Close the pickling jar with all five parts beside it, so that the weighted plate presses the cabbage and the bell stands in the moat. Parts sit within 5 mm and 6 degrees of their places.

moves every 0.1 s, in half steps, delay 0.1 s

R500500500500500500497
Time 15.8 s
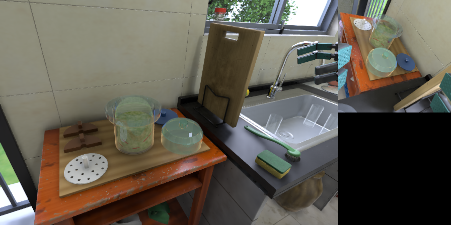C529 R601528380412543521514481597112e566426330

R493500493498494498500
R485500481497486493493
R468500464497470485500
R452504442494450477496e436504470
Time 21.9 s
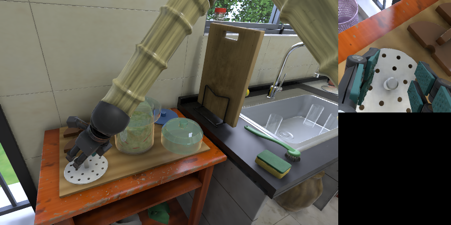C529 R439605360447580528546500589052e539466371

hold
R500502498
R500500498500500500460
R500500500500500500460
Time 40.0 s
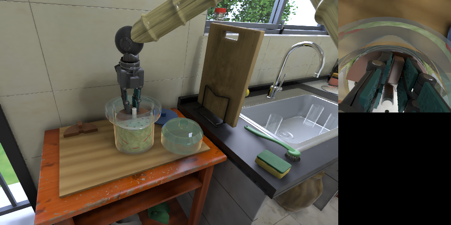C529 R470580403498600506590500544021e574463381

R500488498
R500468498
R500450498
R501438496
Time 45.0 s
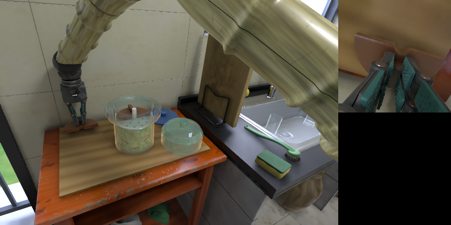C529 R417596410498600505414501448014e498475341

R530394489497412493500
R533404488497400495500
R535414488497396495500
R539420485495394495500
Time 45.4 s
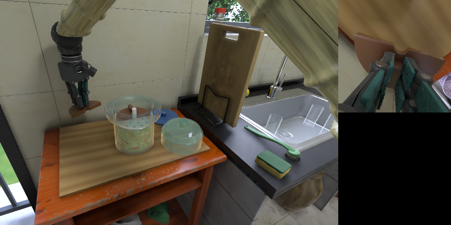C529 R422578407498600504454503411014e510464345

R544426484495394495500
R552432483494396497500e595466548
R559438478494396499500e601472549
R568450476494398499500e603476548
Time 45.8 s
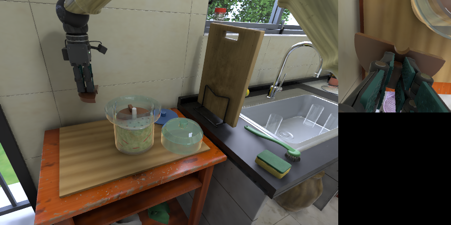C529 R433560403500600501540501408014e535453356

R572462475494398499500
R576476471494394499500
R583490471494394501500
R587500469494396501500
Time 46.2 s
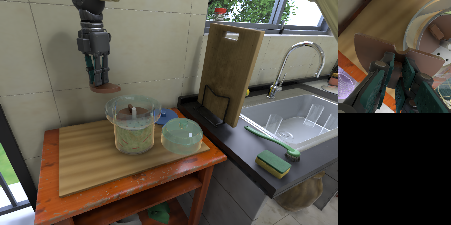C529 R449554397501600498593498463014e557451366

R589504468494400501500
R594512465494412501500
R596520465494430501500
R576528473496458501500
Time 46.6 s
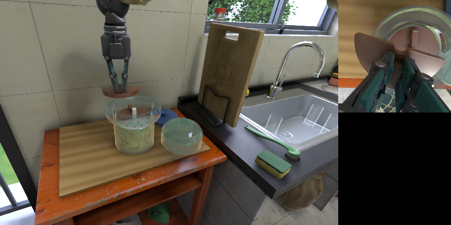C529 R469556390502600496595500531014e580454375

R546530482496482499500
R520522491498494498500
hold
hold
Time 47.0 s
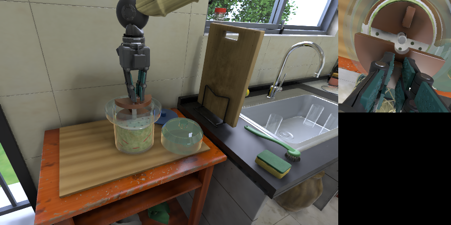C529 R478561387503600495589500545014e585456377

hold
R500508498e503508507
R502520498
R504532501
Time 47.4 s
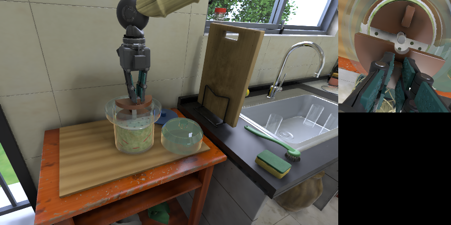C529 R478562387503600495590500544014e585458378

R502538500
R500544498
R500546498
R500542498
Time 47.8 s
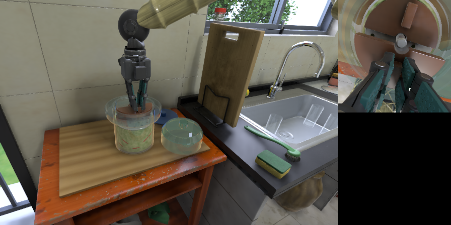C529 R478572387503600495590500544014e582460380

R500536498
R500528498
R500516500
R500506500
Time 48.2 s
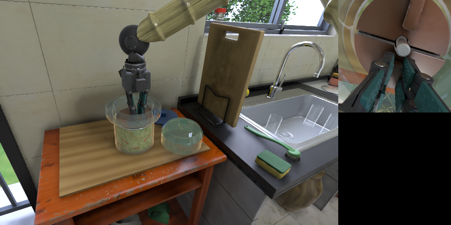C529 R478579387503600495590500544014e580462381

hold
hold
R500500498500500500510
R500500498500500500507
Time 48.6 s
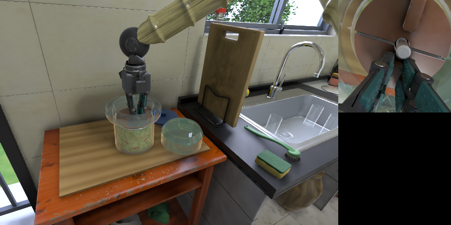C529 R478580387502600495590500544014e580462381

hold
hold
R498488500
R500470500
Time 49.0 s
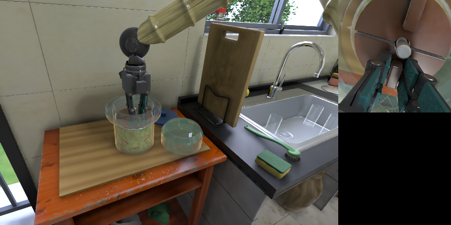C529 R478580387502600495590500544021e580462381

R500450500
R498434502
R499428518502502500500
R502434543508502501500
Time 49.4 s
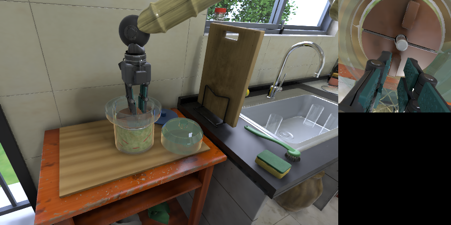C529 R478568388502600495590500544021e585458378

R515454572519504506500e536486490
R528474603530506512500
R539496617540506516510
R544510622544508516500
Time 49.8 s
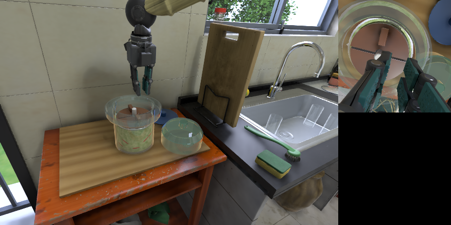C529 R483559406496599512591499541021e594455375

R545526618545508519519e526480478
R544542612547508519500e510482481
R545558596543506518511e488486486
R539572574536504515500e471494495
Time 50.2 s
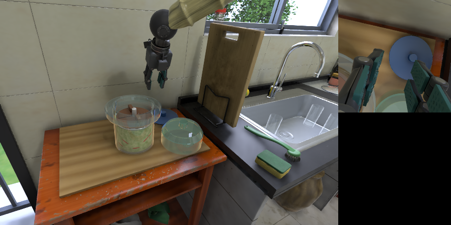C529 R493566431485589544594498534045e596452372

R535586555526504511511e453504503
R532600536515502507500e460528527
R527602519508502503500e481548545
R519582508
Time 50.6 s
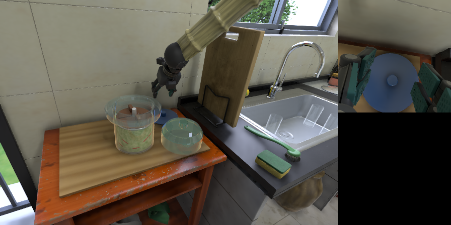C529 R500585442481580557595500532062e590457377

R511554498
R503522494
hold
hold
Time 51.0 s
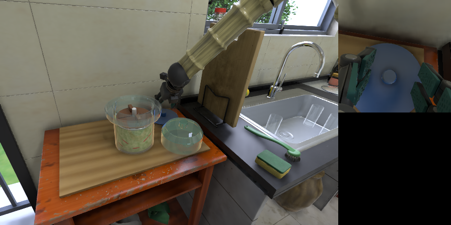C529 R502595443481579558595500532062e589461381

hold
R495518507
R492534513
R494544513
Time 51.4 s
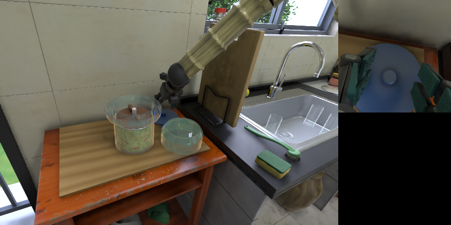C529 R501597443481579558595500532062e587464383

R496540511e497536528
R499528504e502528521
R500514500e502514511
R498506500e499506504
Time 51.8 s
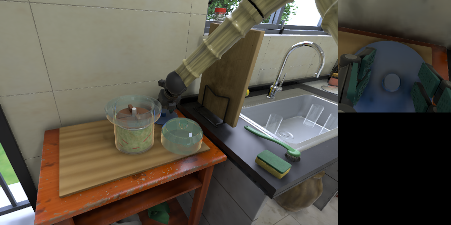C529 R501605446481579558595500531062e587469387

R498500500e500502502
hold
R500498498500498500460
R500498498500498500460
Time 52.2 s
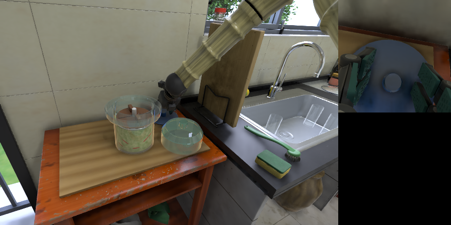C529 R501605446481579558595500532062e587470387

R500498500500500500460
R500500500500500500461
hold
hold
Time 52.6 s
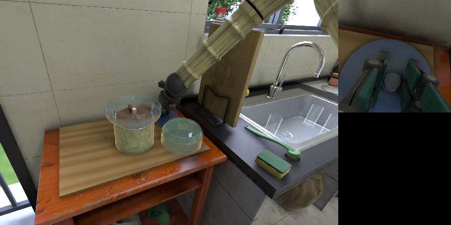C529 R501605446480579558595500532025e587470387

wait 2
R498480500
R498458500
R496424497
R498396491e514434448
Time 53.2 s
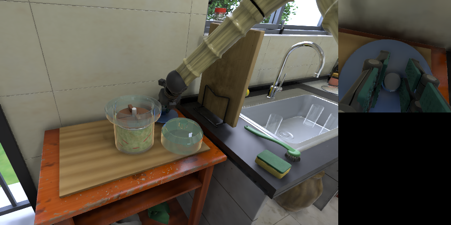C529 R501602446480579558595500532025e587466385

R494376489502502500500e518426436
R491372482e519426430
R485374473e519432430
R478378463e522442435
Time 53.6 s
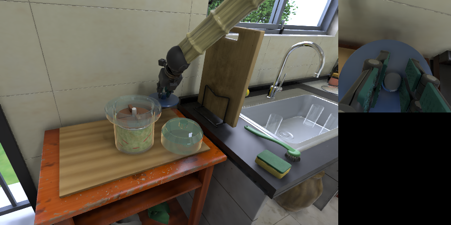C529 R500578444480579558595500532025e590451372

R473394450500496500500e520454445
R465414439500492500500e519464455
R457442425498480500500e518478469
R451466414498470500500e522490482
